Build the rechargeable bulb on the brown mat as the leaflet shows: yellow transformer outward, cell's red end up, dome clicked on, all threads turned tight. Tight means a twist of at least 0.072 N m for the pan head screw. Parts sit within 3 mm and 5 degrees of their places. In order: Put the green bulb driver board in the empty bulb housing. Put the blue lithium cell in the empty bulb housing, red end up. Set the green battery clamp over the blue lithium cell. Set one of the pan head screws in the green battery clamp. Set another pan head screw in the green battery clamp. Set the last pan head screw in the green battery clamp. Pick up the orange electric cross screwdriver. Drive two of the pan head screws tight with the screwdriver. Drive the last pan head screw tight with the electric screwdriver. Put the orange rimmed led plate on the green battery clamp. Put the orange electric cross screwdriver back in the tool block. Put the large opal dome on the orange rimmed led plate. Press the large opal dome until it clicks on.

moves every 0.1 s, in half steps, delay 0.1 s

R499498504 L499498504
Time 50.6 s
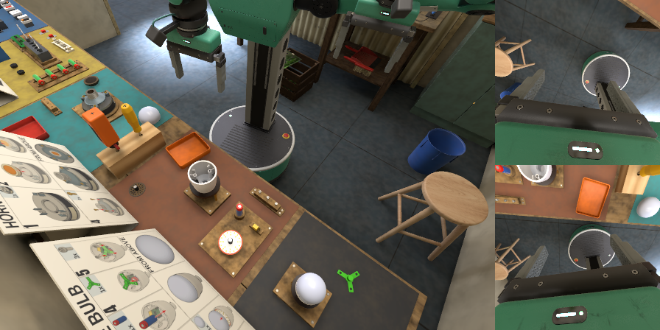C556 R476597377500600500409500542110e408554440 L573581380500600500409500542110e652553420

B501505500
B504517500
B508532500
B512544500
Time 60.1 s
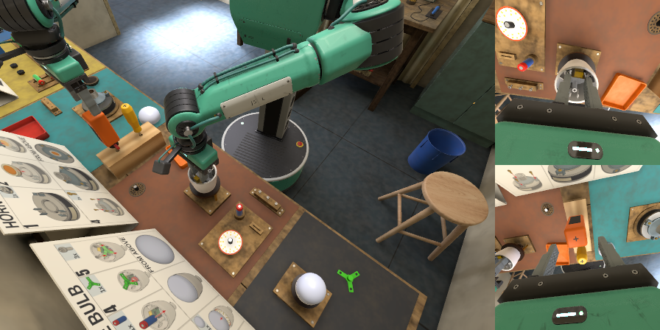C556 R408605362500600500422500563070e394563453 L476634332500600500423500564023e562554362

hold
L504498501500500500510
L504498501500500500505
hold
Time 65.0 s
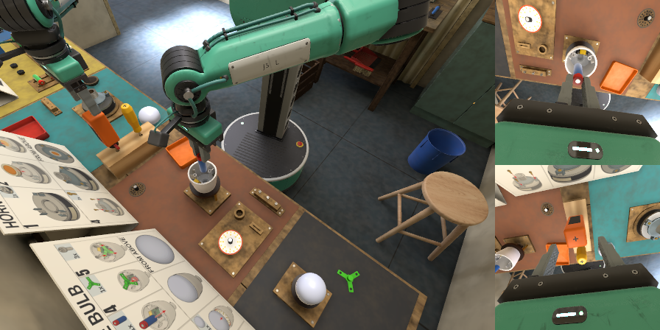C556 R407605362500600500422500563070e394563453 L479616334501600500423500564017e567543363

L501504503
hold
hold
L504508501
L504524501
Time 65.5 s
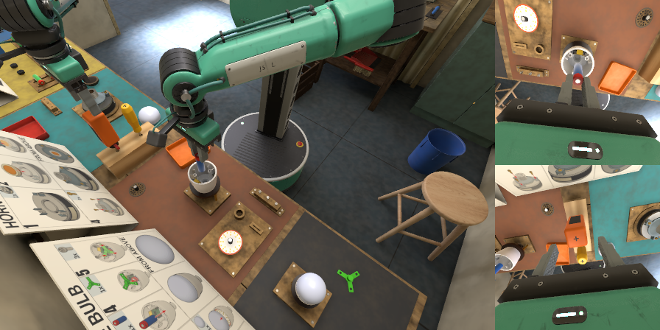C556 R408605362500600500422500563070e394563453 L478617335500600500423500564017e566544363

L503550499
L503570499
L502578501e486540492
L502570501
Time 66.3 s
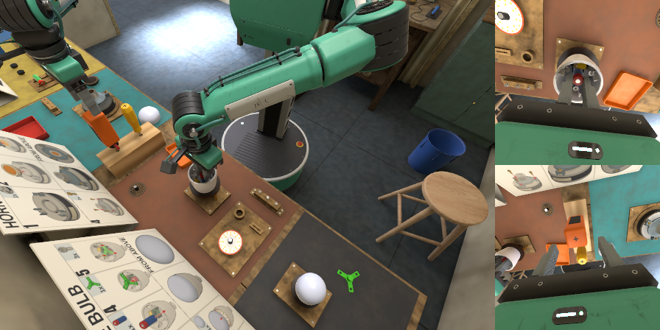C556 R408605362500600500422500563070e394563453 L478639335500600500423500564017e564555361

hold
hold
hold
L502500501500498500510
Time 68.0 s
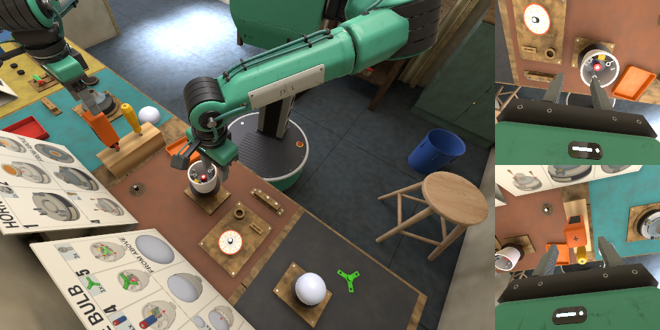C556 R408605362500600500422500563070e394563453 L490626328500600500424500565058e575548360

L598512442500506500500e564514491
L598512442500504500500e561520492
L596512444500504500500e556520494
L596512444500506500500e553518497
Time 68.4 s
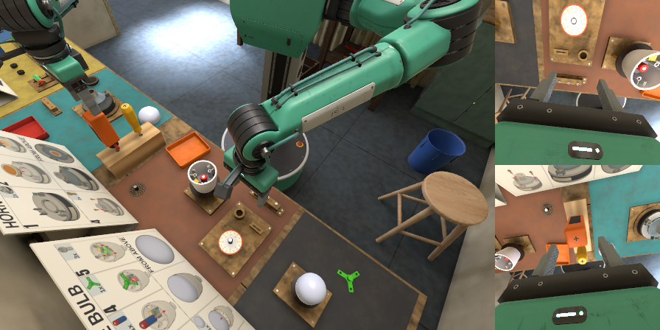C556 R408605362500600500422500563070e394563453 L508629317500600500427500568072e590550358

L598512442498506499500e548518498
L596512444498504499500e546522499
L596512444500504500500e539524499
L597510442500504500500e535526499
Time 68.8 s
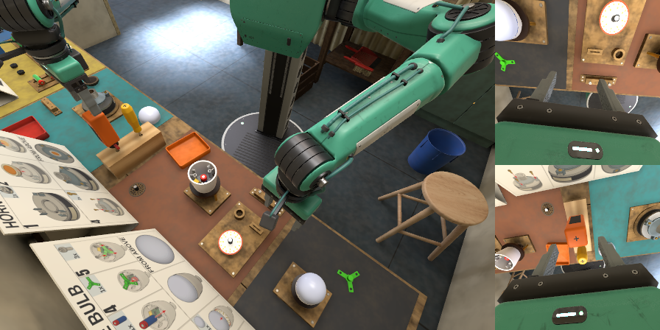C556 R408605362500600500422500563070e394563453 L527632304500600500429500571072e603554358

L598512444501506498500e530526501
L596512444498506499500e522524498
L596510444498504499500e520524499
L596510444498504499500e515526500
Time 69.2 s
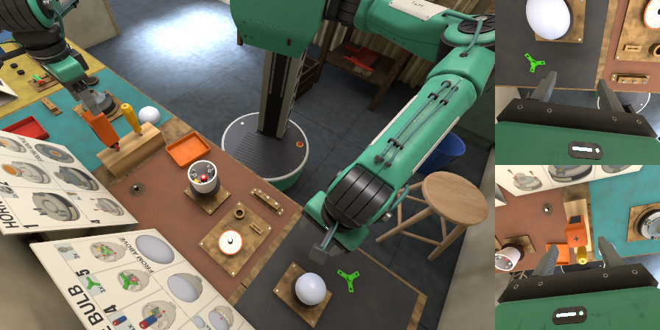C556 R408605361500600500422500563070e394563453 L550635290500600500432499574072e611558358

L593518445500506500500e502534494
L588528447500506500500e494540493
L570550459e488546493
L541574478e481550493
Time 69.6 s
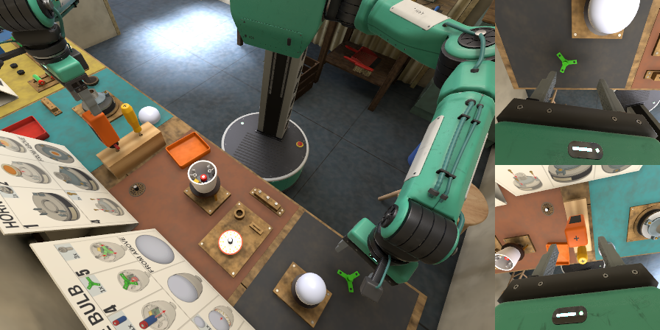C556 R408604362500600500422500563070e394563453 L569639278499600501435499576072e614564358

L514576493
L502556501
L499530504
L499510504498500499500
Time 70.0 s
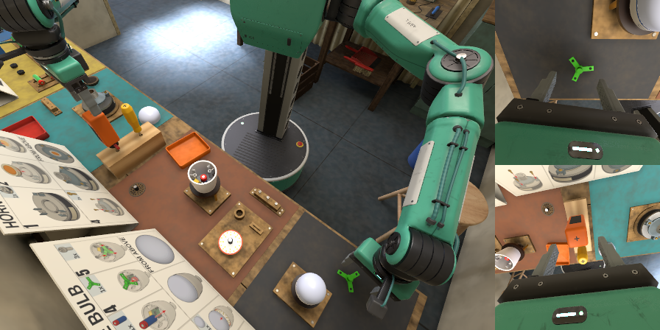C556 R408605361500600500422500563070e394563453 L575654275500600501435499576072e612572357

hold
hold
hold
hold
hold
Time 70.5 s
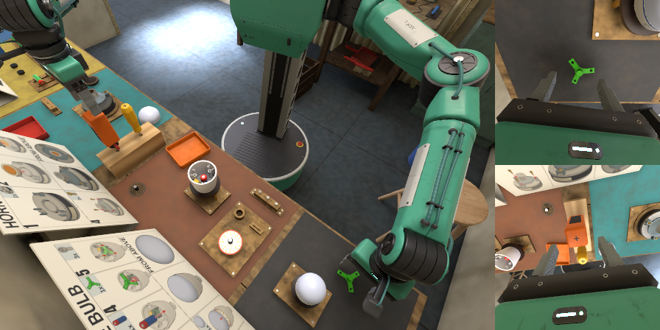C556 R408605361500600500422500563070e394563453 L575655275500600500435500576072e612573357

L498496506
hold
hold
hold
L500504506
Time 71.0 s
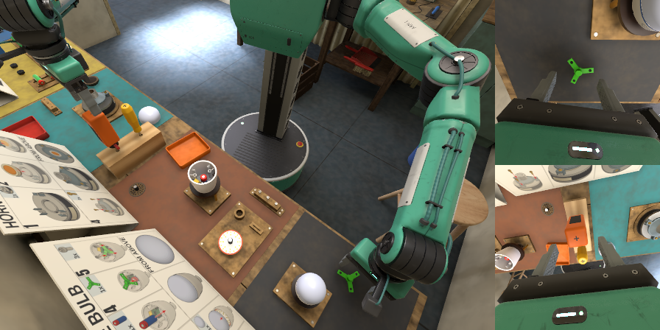C556 R408604362500600500422500563070e394563453 L574655275500600500435500576072e612573357

L499514508
L500526506
L499530504
L499520504
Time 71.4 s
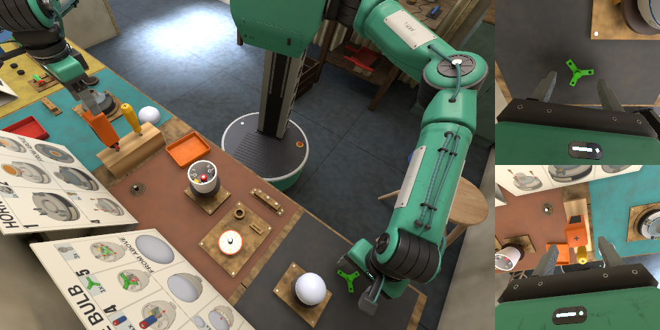C556 R408604362500600500422500563070e394563453 L574659276500600500435500576072e612575357

hold
hold
hold
L501506503
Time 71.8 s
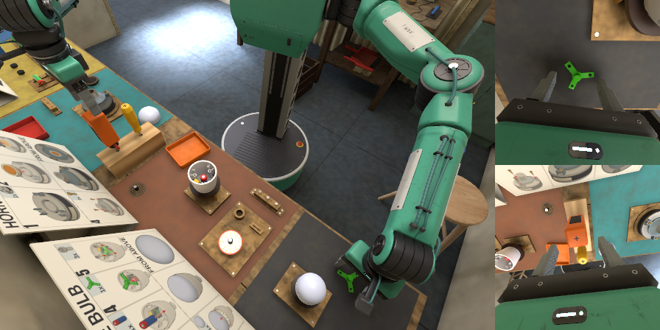C556 R408605361500600500422500563070e394563453 L574661276500600500435500576072e611576357

L499512502498500499460
L499510502500500500460
L499500502500500500460
L501498503500500500460
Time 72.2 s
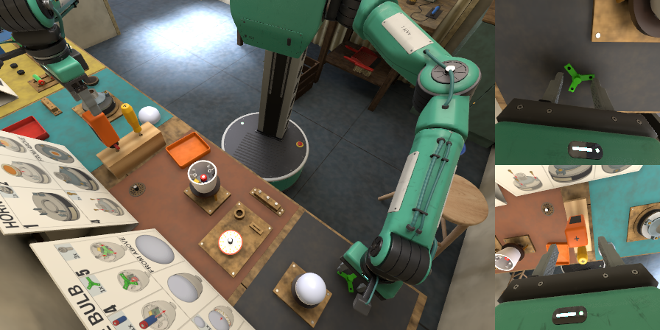C556 R408605361500600500422500563070e394563453 L574663276500600500435500576039e611577357

L500498504498500499468
hold
L501496503500500500500
hold
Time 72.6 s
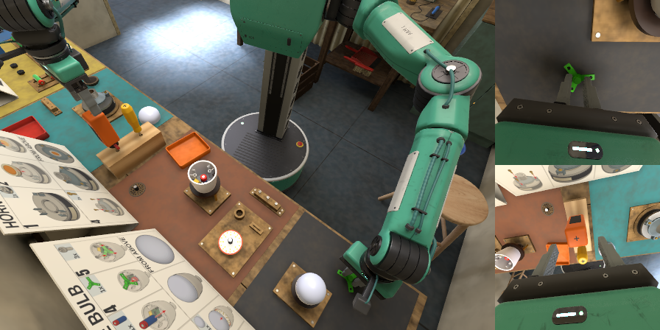C556 R408604362500600500422500563070e394563453 L574664276500600499435500576012e611577357

hold
hold
L500494504
L500482504
L501464503
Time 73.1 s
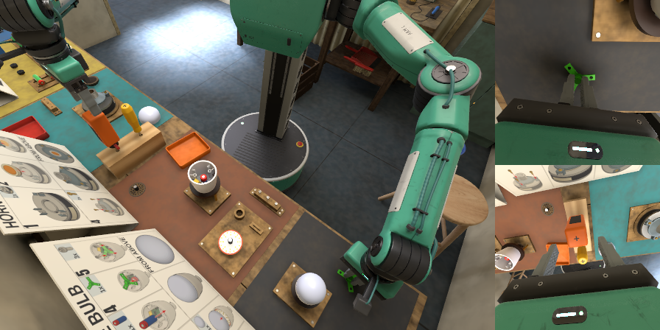C556 R408605361500600500422500563070e394563453 L574663276500600500435500576012e611577357

L499432502e496466499
L498406506
L489390511
L478390517500498500500
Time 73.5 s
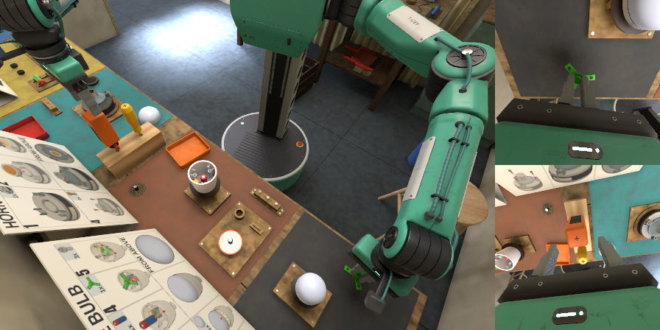C556 R408604361500600500422500563070e394563453 L574651276500600500435500576012e613570357

L451408532500494500500e492452503
L428430546503490499500e481452505
L410448557503490499500
L405458559500490500500
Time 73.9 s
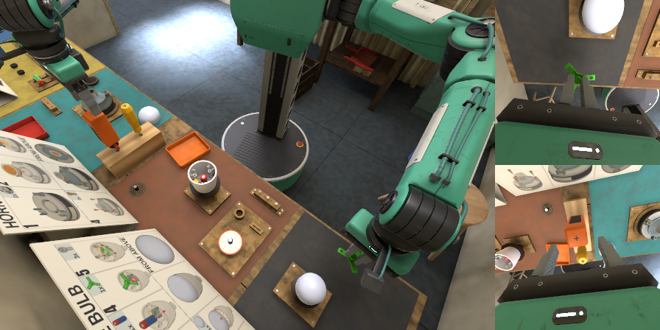C556 R408604362500600500422500563070e394563453 L562631283500600500432500573012e615559359

L405470561500490500500
L404480563502488501500e457480496
L402484562501486503500e450478495
L399486563499486502500e448480496
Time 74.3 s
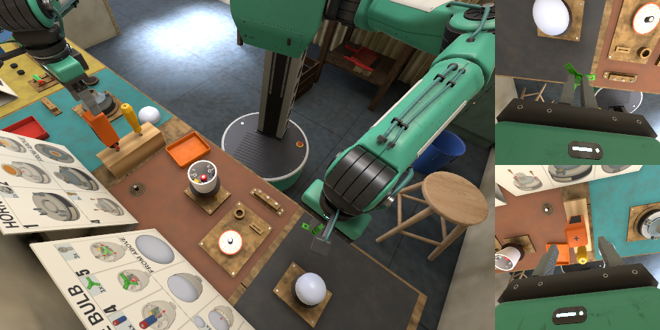C556 R408604361500600500422500563070e394563453 L542626295500600500426500567012e610553359

L399488563500488500500e441488496
L399486563500488500500e435488496
L402486562500488500500e434490497
L402486562499488502500e432492498
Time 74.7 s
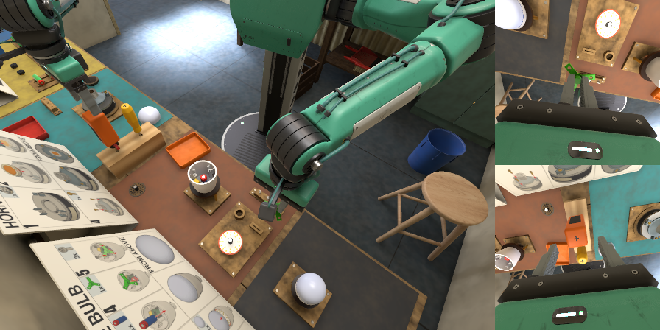C556 R408604362500600500422500563070e394563453 L521623308501600500420501560012e599549359

L399488563501488503500e426492503
L402488562502488501500e422492506
L402486562500488500500e417492508
L402486562500488500500e416498510
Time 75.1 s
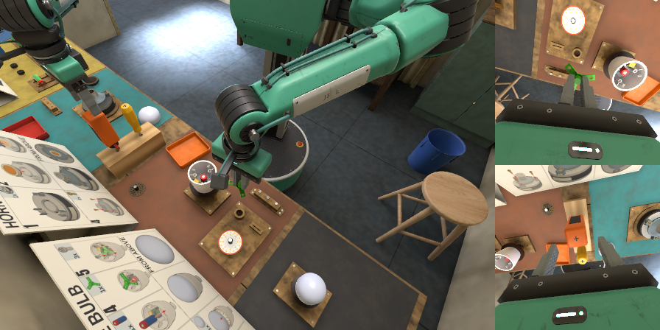C556 R408604362500600500422500563070e394563453 L500621320501600500415500552012e585546360

L407488560499488502500e419498513
L413490556499490502500e423500514
L435490543499492502500e439502512
L458492529e458506509
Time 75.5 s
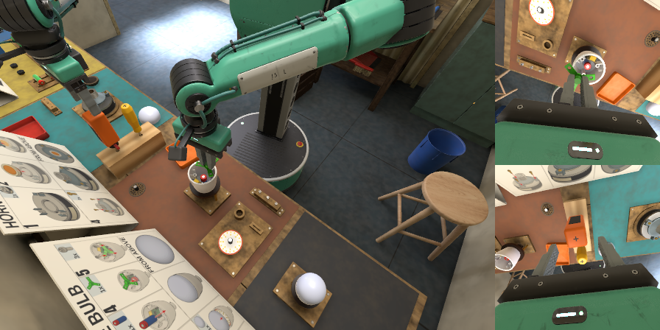C556 R408605362500600500422500563070e394563453 L483619331500600500411501546012e569544363

L484496513500498500500
hold
hold
hold
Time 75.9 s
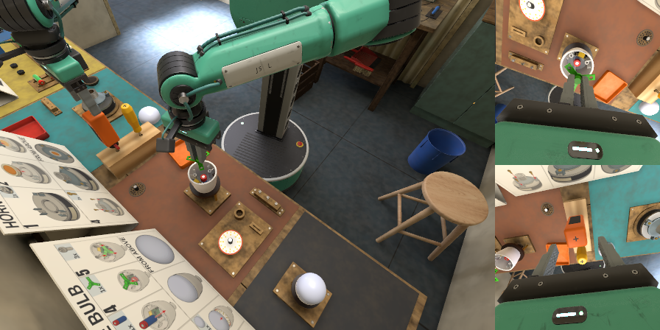C556 R408605362500600500422500563070e394563453 L477618335501600500410501544012e564544364

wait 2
L504500500
hold
L504498500
hold
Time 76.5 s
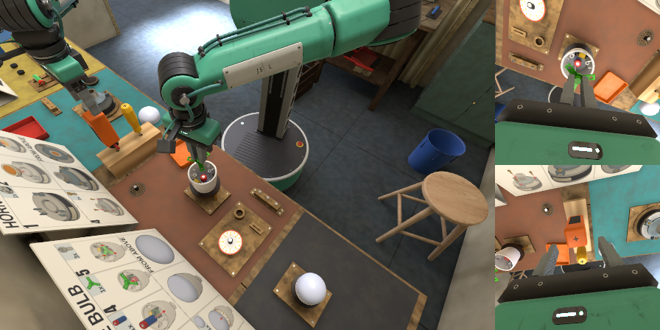C556 R408605362500600500422500563070e394563453 L478618334501600500410501544012e564544364

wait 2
L504510501
L504526501
L502548501
L502562501e488538491
